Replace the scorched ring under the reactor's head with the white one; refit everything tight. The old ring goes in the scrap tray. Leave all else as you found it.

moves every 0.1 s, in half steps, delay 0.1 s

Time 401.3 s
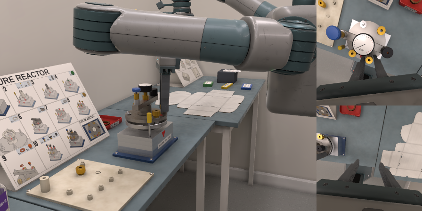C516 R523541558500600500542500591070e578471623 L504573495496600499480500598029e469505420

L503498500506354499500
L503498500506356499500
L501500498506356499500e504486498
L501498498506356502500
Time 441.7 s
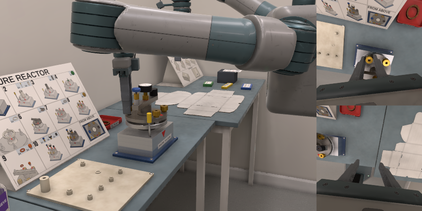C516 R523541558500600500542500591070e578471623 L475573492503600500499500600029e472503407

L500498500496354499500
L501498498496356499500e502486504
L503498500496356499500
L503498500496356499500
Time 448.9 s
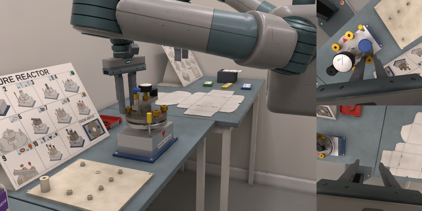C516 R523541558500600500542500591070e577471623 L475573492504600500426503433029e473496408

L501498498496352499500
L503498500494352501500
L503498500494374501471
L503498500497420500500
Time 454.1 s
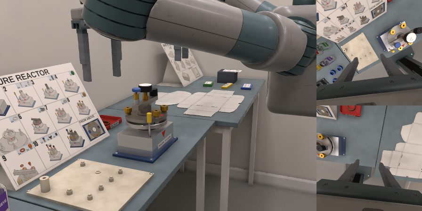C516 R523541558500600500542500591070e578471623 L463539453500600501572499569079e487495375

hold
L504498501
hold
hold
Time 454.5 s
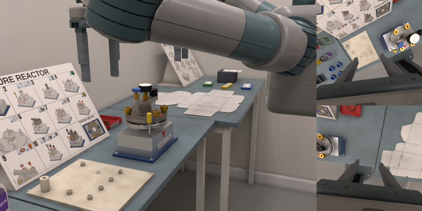C516 R523541558500600500542500591070e577471623 L463538451500600500568500573079e488495373

hold
hold
hold
hold
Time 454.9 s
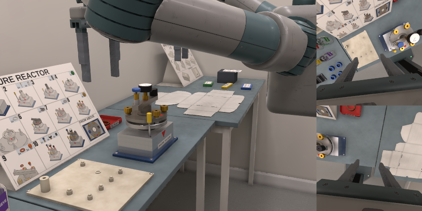C516 R523541558500600500542500591070e577471623 L463538451500600500568500573079e488495373

hold
hold
hold
hold
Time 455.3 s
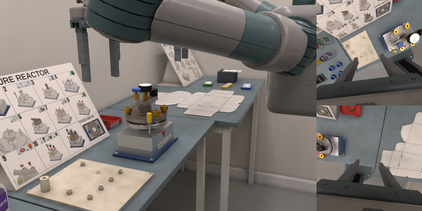C516 R523541558500600500542500591070e577471623 L463538451500600500568500573079e488495373

done
